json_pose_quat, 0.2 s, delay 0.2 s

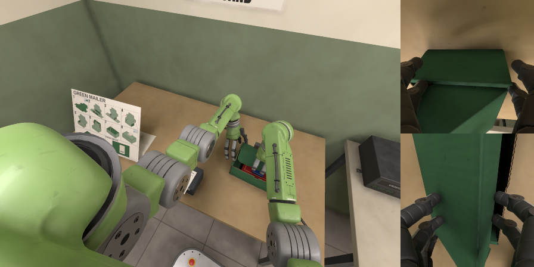R 590 11 135, 21 1 -98, -98 -2 -21, 70, tips 19 -43 145, 18 43 145, -18 43 146, -18 -43 146. L 629 137 81, -14 -34 -93, 99 -10 -11, 120, tips 18 68 147, 18 -68 146, -18 -68 147, -18 68 146. Base. Camera 97 40 817, 55 33 -77, 51 -86 0
{"right": {"position": [0.590, 0.011, 0.135], "rotation": [0.077, -0.709, 0.697, -0.074], "gripper": 0.070, "thumb": [0.019, -0.043, 0.145], "index": [0.018, 0.043, 0.145], "middle": [-0.018, 0.043, 0.146], "ring": [-0.018, -0.043, 0.146]}, "left": {"position": [0.629, 0.137, 0.081], "rotation": [0.079, 0.721, 0.666, -0.172], "gripper": 0.120, "thumb": [0.018, 0.068, 0.147], "index": [0.018, -0.068, 0.146], "middle": [-0.018, -0.068, 0.147], "ring": [-0.018, 0.068, 0.146]}, "base": [0.000, 0.000, 0.000]}

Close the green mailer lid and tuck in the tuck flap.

{"right": {"position": [0.583, 0.010, 0.114], "rotation": [0.074, -0.710, 0.697, -0.073], "gripper": 0.058, "index": [0.018, 0.042, 0.145], "middle": [-0.018, 0.042, 0.146], "ring": [-0.018, -0.042, 0.145]}, "left": {"position": [0.630, 0.136, 0.072], "rotation": [0.085, 0.723, 0.667, -0.160], "middle": [-0.018, -0.040, 0.151], "ring": [-0.018, 0.060, 0.148]}}
